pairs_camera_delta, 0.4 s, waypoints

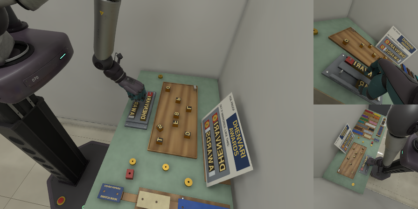R -93 -28 773, 1 68 73, 99 12 -12, 20, tips 15 22 124, 15 72 126, 6 43 70, -10 41 61, -22 40 55. Base. Camera 610, 1 -68 -73

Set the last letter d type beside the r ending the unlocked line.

position x=+125 y=-76 z=+57 rotation rx=+0.3 ry=+1.7 rz=+2.7 grip=+1 thumb thumb_x=+0 thumb_y=+0 thumb_z=+0 index index_x=+0 index_y=+0 index_z=+0 middle middle_x=+0 middle_y=+1 middle_z=+4 ring ring_x=+0 ring_y=+0 ring_z=+4 little little_x=+1 little_y=-2 little_z=+4
